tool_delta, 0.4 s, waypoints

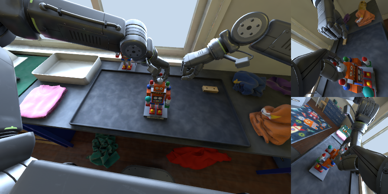R 152 285 310, -9 100 1, -99 -9 12, 0, tips 29 55 86, 17 35 53, 4 34 53, -8 31 50, -18 32 46. L 56 309 328, -1 100 -1, -83 -2 -55, 19, tips 12 -25 104, 20 -58 106, 5 -56 105, -9 -35 48, -18 -34 44. Base. Camera 554, 0 79 61, 100 0 0

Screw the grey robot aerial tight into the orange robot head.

R500500500t500500500m501500500r500500500l500499501 L498499501502499608485t501492498i499508498m500504499r500499499l500499499 B500500500
